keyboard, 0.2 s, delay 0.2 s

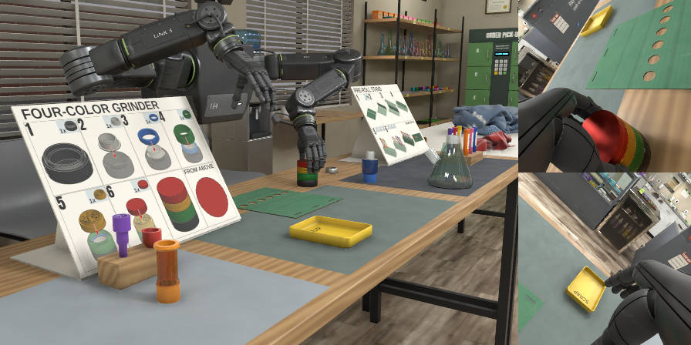R -13 71 1176, 0 100 0, 83 0 -57, 81, tips 13 -10 103, 18 89 104, 3 89 105, -11 90 102, -24 88 86. L 133 268 1527, 0 100 1, -28 -1 96, 52, tips 12 -9 104, 18 -73 105, 4 -73 105, -11 -66 102, -23 -68 92. Base. Camera 319, 0 18 98, 100 0 0

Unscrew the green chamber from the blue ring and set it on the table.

R> d1 L> d2 f2 s2 q24 x15
